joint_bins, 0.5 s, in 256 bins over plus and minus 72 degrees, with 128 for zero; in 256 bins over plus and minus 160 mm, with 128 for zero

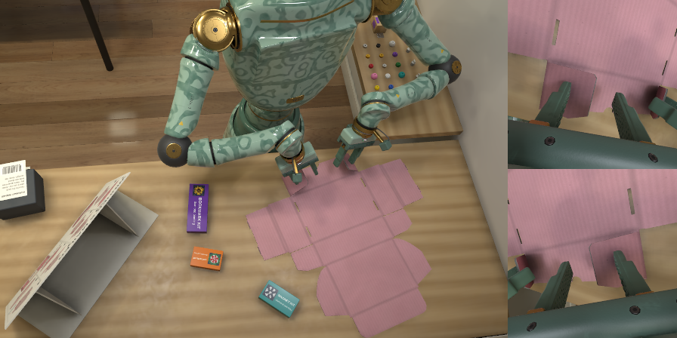R joints 60 38 -79 125 73 -88 -70, 389 -54 59, 24 35 -91, 5 -94 -35, 54. L joints 54 42 -74 130 69 -91 -65, 381 83 59, 29 -33 -90, 5 -93 36, 55. Torso joints 329. Base. Camera 815 -451 1243, -38 20 -91, 33 94 7

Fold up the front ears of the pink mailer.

122 128 128 123 120 138 120 126 122 128 127 123 120 138 122 127 128 128 128 128
